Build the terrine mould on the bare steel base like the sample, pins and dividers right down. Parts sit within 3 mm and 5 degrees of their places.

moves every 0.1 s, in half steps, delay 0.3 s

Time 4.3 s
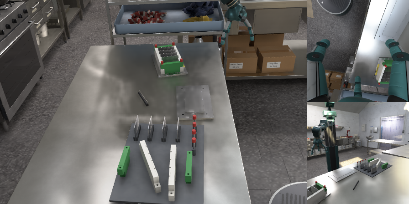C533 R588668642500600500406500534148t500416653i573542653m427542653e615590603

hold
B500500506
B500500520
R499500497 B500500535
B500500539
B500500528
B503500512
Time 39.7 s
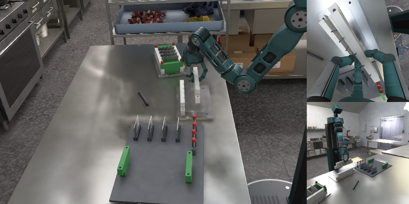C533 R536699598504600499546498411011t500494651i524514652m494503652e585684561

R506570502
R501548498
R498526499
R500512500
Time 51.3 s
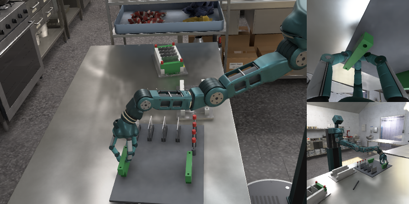C533 R461721492495594466599500485014t500474653i508505650m491505649e545673525

Ri490490493m507492495
R500496500i491490493m507492495
R500480500i491489493m507491495
R500460500i492489493m506491495
R500440500i492488493m506490495
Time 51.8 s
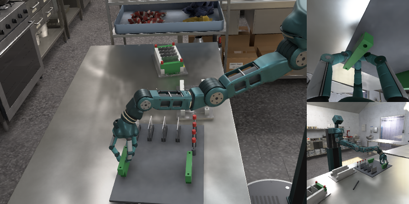C533 R461721492495594466599500485014t500474653i508505650m491505649e545673525

R502430501t500521491i493488493m506490495
R502436501i493488493m505490495
R500454500i493487493m505490495
R500478500t500521490i494487493m505490495
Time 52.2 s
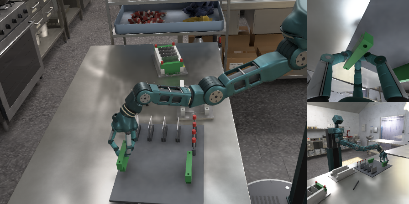C533 R460712492495594466599500485014t500474653i508505650m492505649e544671525

R500492500i494487493m504489495
Ri495487493m504489495
Ri495487494m503489495
Ri495487494m503489496
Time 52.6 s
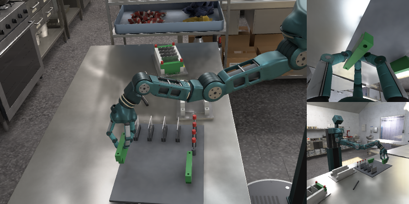C533 R461704492495594466599500485014t500474653i508505650m492505649e543666525

R500494500i496486494m503489496
R500486500t500522490i496487495m502489496e503488499
R500476500i496487495m502488496e501478498
R502468501i496487495m502488496e501470498
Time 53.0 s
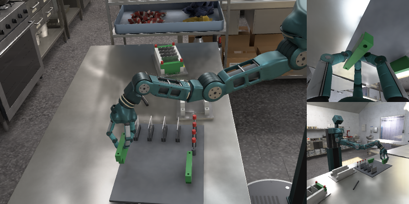C533 R461704492495594466599500486014t500474652i508505650m491505649e543666525

R502460501i496487495m501488497e500464500
R500452500i496487495m501488497e500458500
R500454500i496487494m501488496e500458500
R500454500i496487495m502488496e500458500
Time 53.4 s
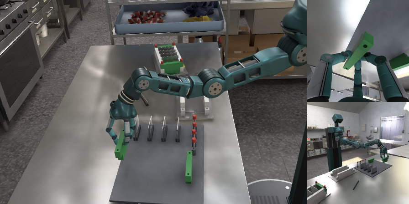C533 R461699492495594466599500485014t500474652i508505650m491505649e543662525

R500462500t500522489i496487495m501488496e500462500
R500464500i496487495m501488496e500464500
R500466500i496487495m501488496e500466500
R500466500i496487495m501488497e500468500
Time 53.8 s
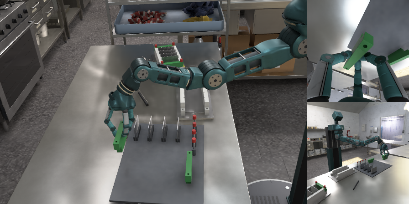C533 R461689492495594466599500485014t500474652i508505650m491505649e543653525

R500466500i496487495m501488497e500468500
R502466501i496487495m501488497e500468500
R502464501i496487495m501488497e502466501
R500460500i496487495m501488497e500460500
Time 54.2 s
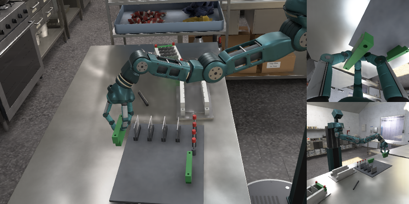C533 R460681492495594466599500485014t500474652i508505650m491505649e543644524

R500460500i496487495m501488496e500462500
R500464500i496487495m501488496e500466500
R500468500i496487495m501488496e502470501
R500468500i496487495m501488497e503468499
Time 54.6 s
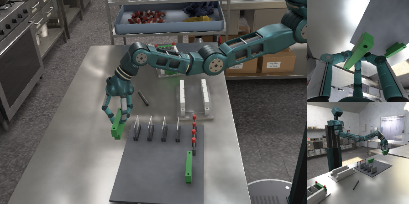C533 R461674492495594466599500485014t500474652i508505650m491505649e543638525

R499464502i496487495m501488497e502464501
R501462503i496487495m501488497e500464500
R502460501i496487494m501488496e500464500
R500464500i496487495m501488496e503464499
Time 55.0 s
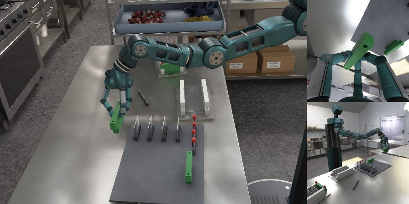C533 R460667492495594466599500485014t500474652i508505650m491505649e543631524

R500462500i496487495m501488496e501462498
R500462500i496487495m501488497e502462501
R500460500i496487495m501488497e501462498
R502464501i496487495m501488497e501464498
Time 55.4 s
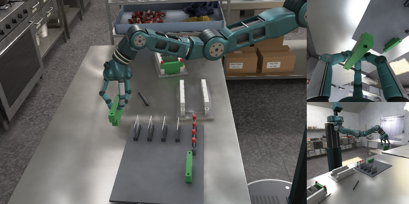C533 R461660492495594466599500485014t500474652i508505650m491505649e543624525

R502460501i496487495m501488497e500462500
R500458500i496487495m501488496e500460500
R500462500i496487495m501488496e500462500
R500462500i496487495m501488496e502462501
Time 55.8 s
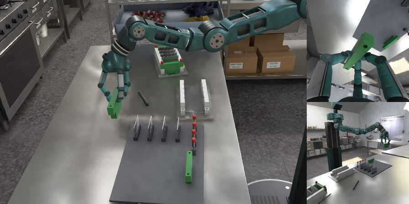C533 R461652492495594466599500485014t500474652i509505650m491505649e543616525

R500460500i496487495m501488497e500460500
R500462500i496487495m501488497e503462499
R502468501i496487495m501488497e502466501
R502478501i496487495m502488497e502476501
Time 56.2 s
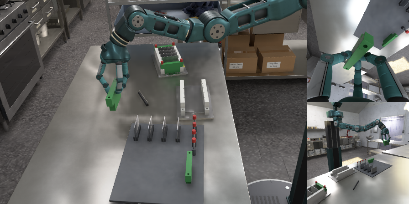C533 R461643492495594466599500485014t500474652i509505650m491505649e543607525

R500488500i496487495m502488496e502486501
Ri496487495m501488496
Ri496487495m501488496
Ri496487495m501488496
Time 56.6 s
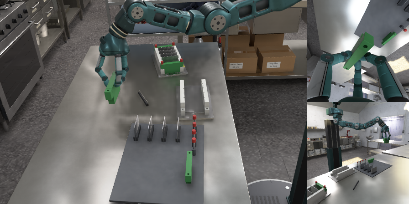C533 R461638492495594466599500486014t500474652i509505650m491505649e543600525

Ri496487495m501488497
Ri496487495m501488497
R507498509500504500500i496487495m501488497
R520498522500512500500i496487495m502488496
R537508540500522500500i496487495m502488496
